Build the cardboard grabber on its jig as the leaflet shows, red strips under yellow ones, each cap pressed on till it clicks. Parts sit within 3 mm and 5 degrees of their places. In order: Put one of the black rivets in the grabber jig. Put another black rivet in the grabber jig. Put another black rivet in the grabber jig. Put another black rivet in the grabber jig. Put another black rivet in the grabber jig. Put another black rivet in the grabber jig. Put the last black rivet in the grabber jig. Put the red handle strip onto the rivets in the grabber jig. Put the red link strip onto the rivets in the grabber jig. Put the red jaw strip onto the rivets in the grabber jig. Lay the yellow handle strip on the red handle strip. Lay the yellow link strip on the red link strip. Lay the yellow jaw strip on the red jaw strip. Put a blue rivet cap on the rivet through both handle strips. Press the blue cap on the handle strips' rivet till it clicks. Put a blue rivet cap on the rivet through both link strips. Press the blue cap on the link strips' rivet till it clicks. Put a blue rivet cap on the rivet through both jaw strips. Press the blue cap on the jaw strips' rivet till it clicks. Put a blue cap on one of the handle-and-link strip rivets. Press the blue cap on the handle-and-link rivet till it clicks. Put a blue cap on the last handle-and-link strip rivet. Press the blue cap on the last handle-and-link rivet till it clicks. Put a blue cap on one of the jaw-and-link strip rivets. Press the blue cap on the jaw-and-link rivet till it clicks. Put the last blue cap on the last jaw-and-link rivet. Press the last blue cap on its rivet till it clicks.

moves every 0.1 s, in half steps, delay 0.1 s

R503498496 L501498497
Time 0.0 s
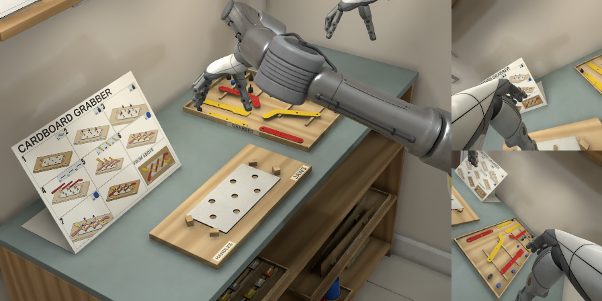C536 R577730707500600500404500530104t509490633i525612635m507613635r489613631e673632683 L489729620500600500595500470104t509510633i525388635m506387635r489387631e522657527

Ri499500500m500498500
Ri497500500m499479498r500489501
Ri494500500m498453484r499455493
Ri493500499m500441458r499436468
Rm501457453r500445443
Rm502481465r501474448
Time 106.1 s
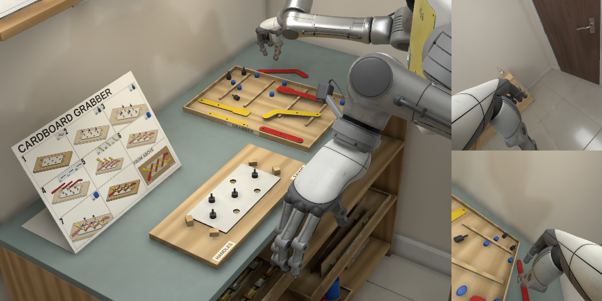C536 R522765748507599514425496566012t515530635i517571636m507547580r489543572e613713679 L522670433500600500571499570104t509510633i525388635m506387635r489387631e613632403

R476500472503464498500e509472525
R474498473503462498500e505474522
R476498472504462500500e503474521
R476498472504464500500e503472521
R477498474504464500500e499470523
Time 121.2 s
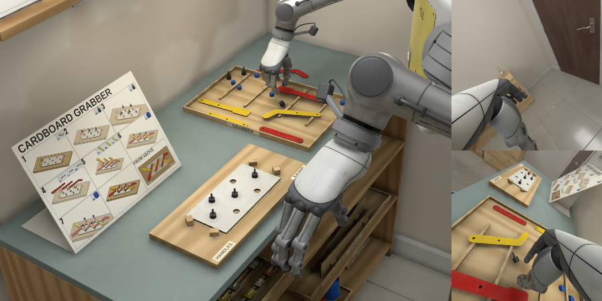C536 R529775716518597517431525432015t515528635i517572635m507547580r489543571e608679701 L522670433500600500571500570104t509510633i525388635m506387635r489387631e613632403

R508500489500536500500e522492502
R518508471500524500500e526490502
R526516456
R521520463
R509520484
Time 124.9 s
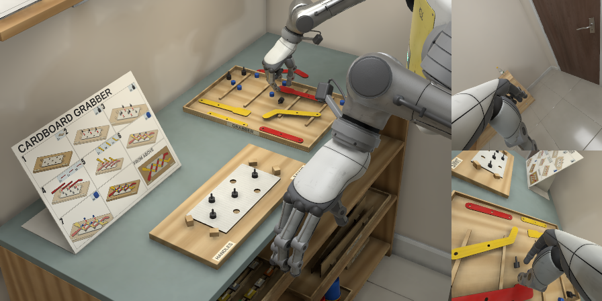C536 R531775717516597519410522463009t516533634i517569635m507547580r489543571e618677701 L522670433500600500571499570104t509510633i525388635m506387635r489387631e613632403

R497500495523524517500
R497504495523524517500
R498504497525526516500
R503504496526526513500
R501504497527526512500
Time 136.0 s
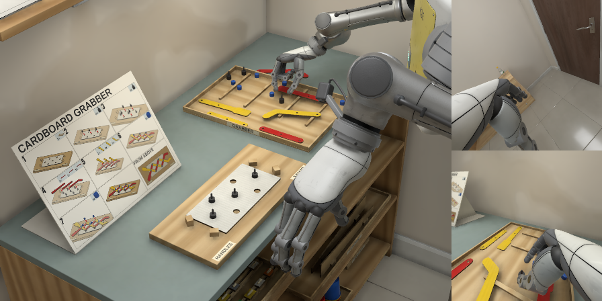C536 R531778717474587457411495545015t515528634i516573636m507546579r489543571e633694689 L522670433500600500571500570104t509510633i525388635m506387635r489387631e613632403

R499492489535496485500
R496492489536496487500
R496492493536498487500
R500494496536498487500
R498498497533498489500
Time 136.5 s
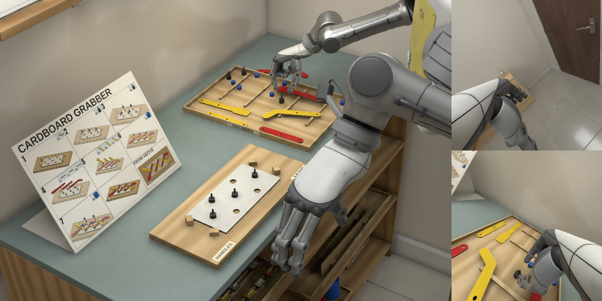C536 R531776716487598485409495541015t515528634i516573636m507546579r489543571e637695687 L522670433500600500571500570104t509510633i525388635m506387635r489387631e613632403

R498502497525498491500
R499502498513500495500
R502500499506500499500
hold
hold
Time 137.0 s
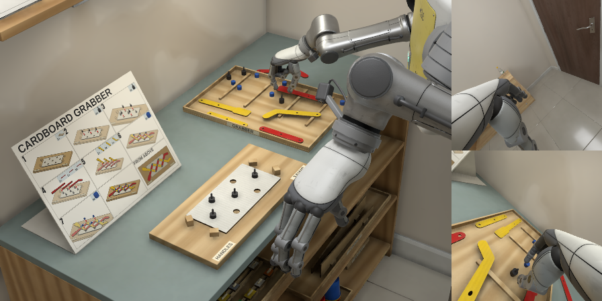C536 R531776717495600502408494539015t515528634i516573636m507546579r489543571e637703681 L522670433500600500571499570104t509510633i525388635m506387635r489387631e613632403

hold
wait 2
R497510495t500502501i500496500
R493518492t500504501i500494500
R493522492
R498518497t501506500i501494500
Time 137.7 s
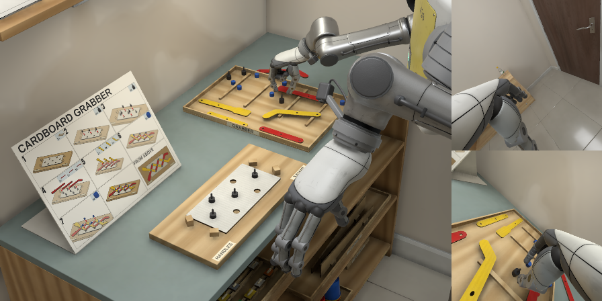C536 R530778716494600503408494539012t515530635i516570636m507547579r489543571e636705680 L522670433500600500571499570104t509510633i525388635m506387635r489387631e613632403

R502512499t501506500i501494500
R503506501t501506500i501494500
Rt501506500i500494500
Rt501506500i500494500m500500501
Rt501506500i501494500
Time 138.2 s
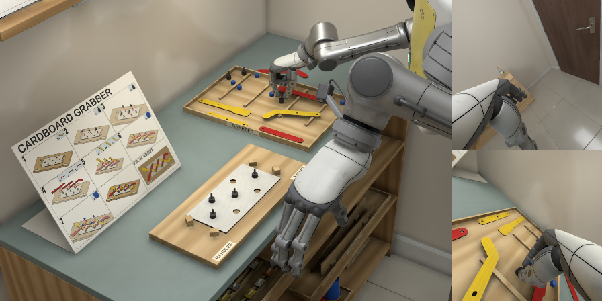C536 R530782715494600503408494539000t516538635i517561636m507547580r489543571e635707678 L522670433500600500571499570104t509510633i525388635m506387635r489387631e613632403

Rt501506499
R502500499t500504498i501494498
Rt501509496i501490496m500500497r500500498
R502500499498500501500t502513495i502488495r500500497
Rt502515495i502491496m500500496r500500497
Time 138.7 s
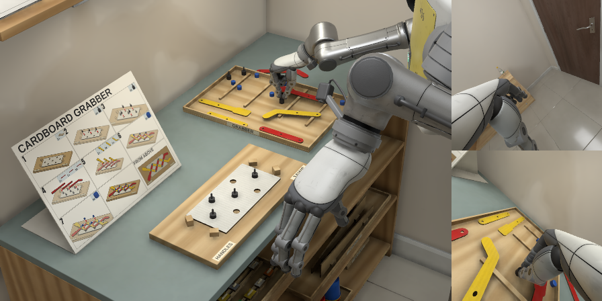C536 R530781715494600503408494539000t517539635i518556636m507547580r489543571e635707678 L522670433500600501571499570104t509510633i525388635m506387635r489387631e613632403

Rt502515496i501493497m500500497r500500497
R500496500t502514496i501494497m500500497r500500497
R502478499t502512496i500496498m500500497r500500497
R500456496501496502500t502511496i501497498m500500497r500500497
R497434481501488502500t502510497i500497499m500500497r500501497
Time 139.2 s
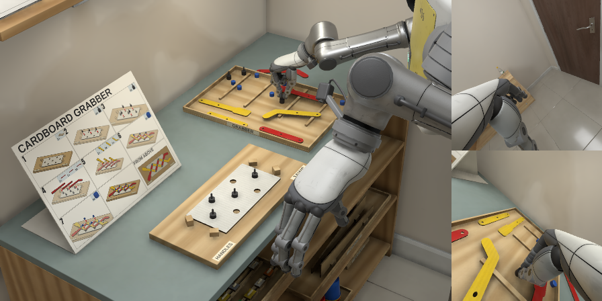C536 R530780715494600502408494539000t517539635i518554635m507547575r489543566e636706679 L522670433500600500571499570104t509510633i525388635m506387635r489387631e613632403

R493426463500480500500i500498499m500500497
R485438435500474500500m500501498r500501499e506448536
R479460409499472498500t502509498i500498499r500501499
R473480394499472498500r500501500
R471492390498470501500
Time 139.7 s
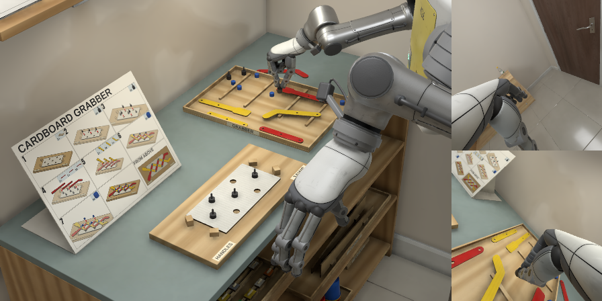C536 R526765703494600502403493522000t517539635i518555635m507547571r489545563e638696686 L522670433500600500571500570104t509510633i525388635m506387635r489387631e613632403

R471500390498470501500i500499499m500500501r500500501
R473500389498470501500
R473498389498470501500t502509497
R473498389498470501500
R474500391497470499500r500500501
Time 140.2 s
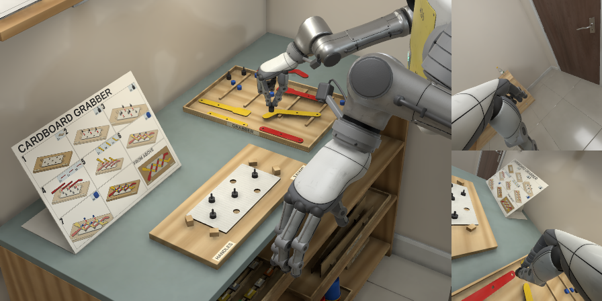C536 R519765675493600500400493496000t517539635i518555635m507548571r489545563e632699686 L522670433500600500571500570104t509510633i525388635m506387635r489387631e613632403

R472500392497470499500t502508498
R471498390500470500500
R473498389500470500500
R474498391498470501500
R474500391498470501500
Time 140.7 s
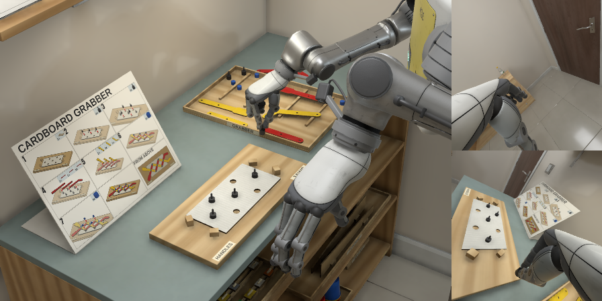C536 R511765646494600499405494470000t517539635i518555635m507548571r489545564e619706684 L522670433500600500571499570104t509510633i525388635m506387635r489387631e613632403

R472498392498470501500
R472498392497472499500
R472498392497472499500
R474498391498470501500
R474498391500470500500
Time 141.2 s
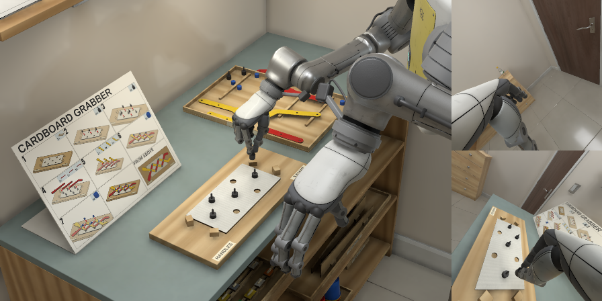C536 R503765618494600497415493447000t517539635i518555635m507548571r489545564e601714679 L522671432500600500571499570104t509510633i525388635m506387635r489387631e613632403

R473498394500472500500
R473502398498472501500
R475510406498474501500
R482522423497478499500
R487532443497482499500
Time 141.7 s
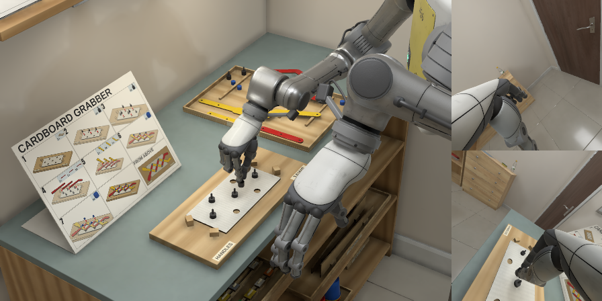C536 R496766590495600496432494427000t517539635i518555635m507548571r489545564e580719669 L522671432500600501571499570104t509510633i525388635m506387635r489387631e613632403

R494536469498488501500
R499534487
R501520497
hold
hold
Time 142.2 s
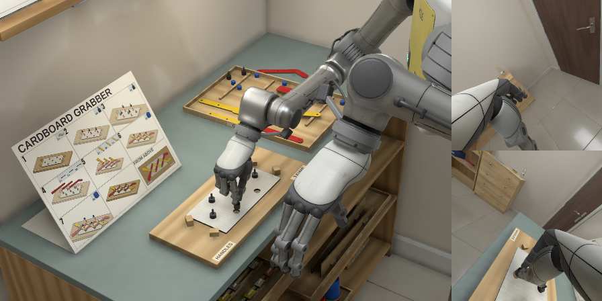C536 R494774582496600495439493421000t517539635i518555635m507548572r489545564e575721663 L522671432500600501571499570104t509510633i525388635m506387635r489387631e613632404

hold
hold
hold
R503498505
hold
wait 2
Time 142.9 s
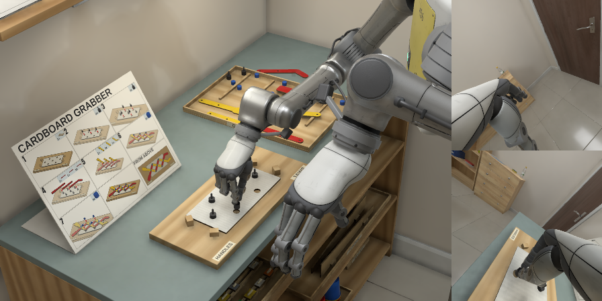C536 R493774582496600495438493422000t517539635i518555635m507548572r489545564e575721664 L522671432500600501571499570104t509510633i525388635m506387635r489387631e613632404

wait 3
R499506498503500496500
R497512495505500493500
R498512497
R498508501
R501508502
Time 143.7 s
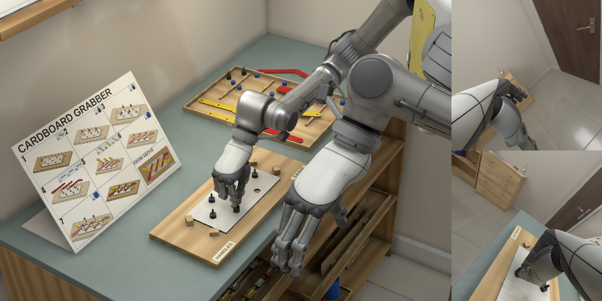C536 R493776581499600497438497421000t517539635i518555635m507548572r489545564e573721662 L522671432500600501571499570104t509510633i525388635m506387635r489387631e613632404

R503508501
R504506503
hold
hold
R501500502
Rt502506498
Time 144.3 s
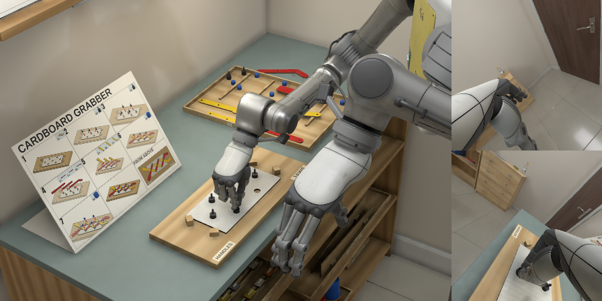C536 R493778581499600497438497421000t517539635i518555635m507548572r489545564e573722662 L522671432500600501571499570104t509510633i525388635m506387635r489387631e613632404

Rt501502499i500499500
R503498501t500499500i500501500
hold
Ri500502500
R502498503t500500499
